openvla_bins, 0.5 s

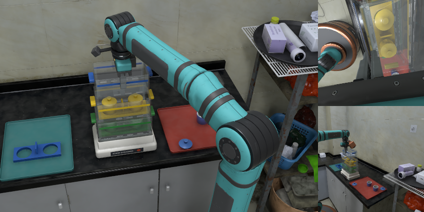R -125 -75 1371, -3 76 64, -22 -63 74, 3. Base. Camera 1893, 2 -76 -65

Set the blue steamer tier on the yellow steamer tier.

128 133 133 128 128 128 0 128 128 128
